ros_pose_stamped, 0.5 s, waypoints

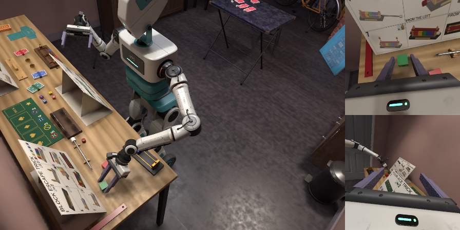R 339 -266 370, 57 82 -7, 82 -56 13, 128. L 615 377 35, 65 -5 -76, -8 -100 0, 56. Base. Camera 776 916 1192, -48 -44 -76, -74 67 8
right_pose: {position: {x: 0.3388, y: -0.2663, z: 0.3704}, orientation: {x: -0.626, y: -0.379, z: -0.624, w: 0.275}}
right_gripper: {position: 0.1280}
left_pose: {position: {x: 0.6147, y: 0.3769, z: 0.0349}, orientation: {x: 0.937, y: -0.037, z: 0.347, w: 0.013}}
left_gripper: {position: 0.0562}
base: {forward: 0.0000, left: 0.0000, turn_left: 0.000}

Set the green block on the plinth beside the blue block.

right_pose: {position: {x: 0.3385, y: -0.2665, z: 0.3702}, orientation: {x: -0.626, y: -0.379, z: -0.624, w: 0.275}}
left_pose: {position: {x: 0.6147, y: 0.3770, z: 0.0358}, orientation: {x: 0.937, y: -0.037, z: 0.347, w: 0.012}}
left_gripper: {position: 0.0256}
base: {forward: 0.0001, left: 0.0001, turn_left: 0.000}
